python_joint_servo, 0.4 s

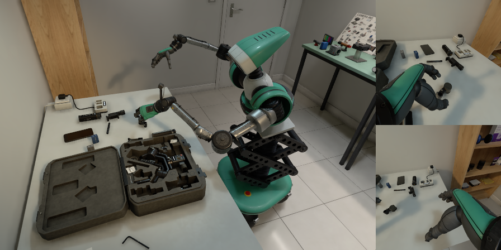R joints -52 97 92 98 99 -60 47, 613 -367 971, 19 57 -80, 94 -33 -1, 96, tips 15 -12 123, 21 106 124, 4 106 125, -13 107 122, -28 104 102. L joints 84 23 -54 84 46 -60 74, 720 -17 839, 11 -64 -76, -98 -18 0, 64, tips 15 -7 124, 24 -85 125, 6 -87 125, -10 -40 66, -22 -39 60. Torso joints 93. Base. Camera 643 1182 1615, -11 -80 -58, -99 12 2
right.servo_j([-0.904, 1.690, 1.605, 1.703, 1.726, -1.042, 0.818])
right.gripper.move(0.096)
right.move_thumb(0.015, -0.012, 0.123)
right.move_index(0.021, 0.106, 0.124)
right.move_middle(0.004, 0.106, 0.125)
right.move_ring(-0.013, 0.107, 0.122)
right.move_little(-0.028, 0.104, 0.102)
left.servo_j([1.463, 0.410, -0.944, 1.471, 0.801, -1.039, 1.290])
left.gripper.move(0.064)
left.move_thumb(0.015, -0.007, 0.124)
left.move_index(0.024, -0.085, 0.125)
left.move_middle(0.006, -0.087, 0.125)
left.move_ring(-0.010, -0.040, 0.066)
left.move_little(-0.022, -0.039, 0.060)
torso.move(0.093)
base.move(0.000, 0.000, 0.000)

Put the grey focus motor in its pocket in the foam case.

left.servo_j([1.463, 0.388, -0.967, 1.449, 0.772, -1.048, 1.289])
left.gripper.move(0.054)
left.move_thumb(0.015, -0.011, 0.124)
left.move_index(0.024, -0.083, 0.125)
left.move_middle(0.006, -0.084, 0.125)
left.move_ring(-0.010, -0.041, 0.066)
left.move_little(-0.021, -0.039, 0.060)
